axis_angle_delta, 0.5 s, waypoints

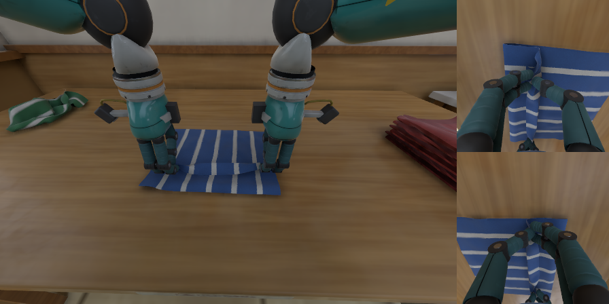R 424 -84 830, 4 0 -100, -100 0 -4, 0, tips 0 -5 146, 12 4 146, -12 3 147. L 426 122 829, 4 0 -100, 100 -2 4, 0, tips 0 7 142, 12 -7 144, -12 -9 145. Base. Head 0 40. Camera 193 0 1055, 77 0 -64, 0 -100 0

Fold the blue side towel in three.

right position: -0.6 0.0 0.0; rotation: 0.00 -1.00 0.00 8.9; gripper: 3.4; thumb: 0.0 -2.0 0.0; index: 0.0 2.2 0.0; middle: 0.0 2.1 0.0
left position: -0.4 0.1 0.0; rotation: -0.09 -1.00 -0.01 8.9; gripper: 3.3; thumb: 0.0 1.9 0.4; index: 0.0 -1.7 0.3; middle: 0.0 -1.5 0.1
base: 0.0 0.0 0.0
